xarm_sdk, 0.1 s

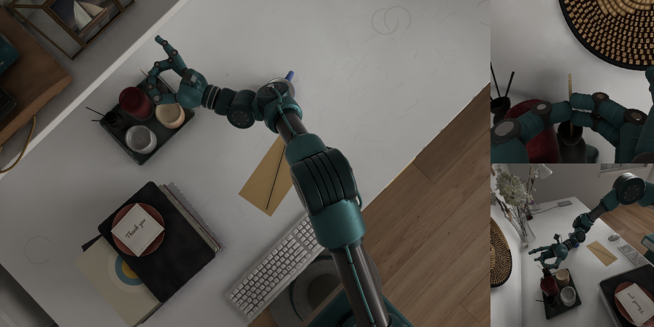R 881 -80 170, 91 42 -3, 42 -91 -6, 0, tips 0 -10 129, 35 82 143, 12 5 131, -12 5 131, -35 91 139. Camera 500 -31 1341, 5 -5 -100, -70 -71 0
arm.set_servo_cartesian([881.3, -79.8, 169.6, -117.2, -86.4, -37.8])
arm.set_gripper_position(0)
arm.move_thumb(0.0, -10.0, 128.8)
arm.move_index(34.5, 82.1, 142.7)
arm.move_middle(11.5, 5.2, 130.8)
arm.move_ring(-11.5, 5.1, 131.0)
arm.move_little(-34.5, 91.2, 138.5)

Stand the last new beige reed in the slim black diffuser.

arm.set_gripper_position(19)
arm.move_thumb(0.0, -13.0, 128.8)
arm.move_index(34.5, 88.1, 139.7)
arm.move_middle(11.5, 10.2, 130.8)
arm.move_ring(-11.5, 10.1, 131.0)
arm.move_little(-34.5, 94.2, 136.5)
